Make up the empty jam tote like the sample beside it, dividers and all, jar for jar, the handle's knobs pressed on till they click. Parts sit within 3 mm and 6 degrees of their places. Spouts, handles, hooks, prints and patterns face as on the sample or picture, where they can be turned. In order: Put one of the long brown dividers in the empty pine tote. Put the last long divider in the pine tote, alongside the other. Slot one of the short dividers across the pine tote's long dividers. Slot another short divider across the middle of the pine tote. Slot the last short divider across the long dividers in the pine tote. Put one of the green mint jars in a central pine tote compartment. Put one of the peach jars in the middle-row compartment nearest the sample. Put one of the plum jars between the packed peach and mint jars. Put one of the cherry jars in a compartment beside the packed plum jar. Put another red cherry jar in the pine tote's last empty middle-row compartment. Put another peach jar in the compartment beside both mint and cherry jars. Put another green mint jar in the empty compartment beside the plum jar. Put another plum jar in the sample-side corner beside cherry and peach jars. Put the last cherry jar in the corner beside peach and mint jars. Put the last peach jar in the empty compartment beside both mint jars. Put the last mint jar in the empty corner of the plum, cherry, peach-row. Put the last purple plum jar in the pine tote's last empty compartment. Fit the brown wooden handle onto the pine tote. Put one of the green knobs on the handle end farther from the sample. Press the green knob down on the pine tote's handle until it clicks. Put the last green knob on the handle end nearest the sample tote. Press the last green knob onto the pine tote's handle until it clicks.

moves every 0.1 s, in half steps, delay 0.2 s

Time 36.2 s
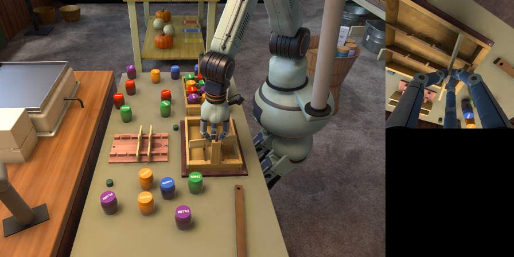C539 R516651434502600502497502400000t500489646i507503646m497505644e550529485

Rt498525484i479480481
R500500500500502500500t498525484
R500502500501508498500t498525484
R500502500501516498500t498525484
R498504499501518498500t498525484
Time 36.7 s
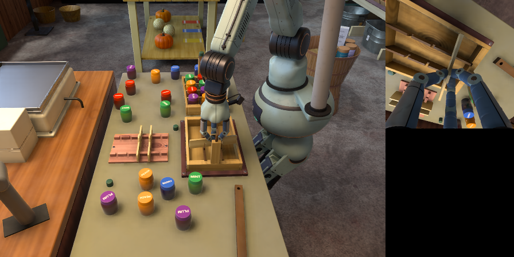C539 R516651434502600502495502400000t500489646i507503646m497505644e550529485

R498506499503518499500t498525484i478481480
R498512499503512499500t498525483
R500516500500504500500t498525483
R500518500t498525483
